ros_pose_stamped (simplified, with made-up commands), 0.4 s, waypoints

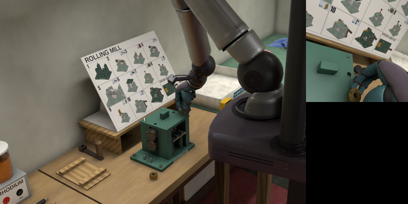R 384 -203 160, 0 0 -100, 80 -59 0, 18, tips 15 30 124, 24 64 125, 6 62 125, -10 43 56, -22 42 51. Camera -195 950 798, 48 -77 -42, -86 -50 -6
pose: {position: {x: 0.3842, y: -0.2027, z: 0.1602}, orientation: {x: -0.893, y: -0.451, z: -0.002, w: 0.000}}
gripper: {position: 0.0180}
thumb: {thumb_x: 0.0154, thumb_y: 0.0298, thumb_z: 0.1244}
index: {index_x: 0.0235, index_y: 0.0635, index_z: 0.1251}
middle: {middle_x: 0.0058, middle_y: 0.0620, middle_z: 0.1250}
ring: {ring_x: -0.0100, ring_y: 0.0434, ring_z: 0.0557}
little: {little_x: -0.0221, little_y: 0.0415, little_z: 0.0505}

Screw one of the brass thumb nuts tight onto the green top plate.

pose: {position: {x: 0.3849, y: -0.2008, z: 0.1596}, orientation: {x: -0.999, y: 0.038, z: -0.001, w: -0.004}}
gripper: {position: 0.0030}
thumb: {thumb_x: 0.0178, thumb_y: 0.0470, thumb_z: 0.1194}
index: {index_x: 0.0218, index_y: 0.0542, index_z: 0.1221}
middle: {middle_x: 0.0057, middle_y: 0.0569, middle_z: 0.1227}
ring: {ring_x: -0.0101, ring_y: 0.0435, ring_z: 0.0556}
little: {little_x: -0.0216, little_y: 0.0415, little_z: 0.0509}
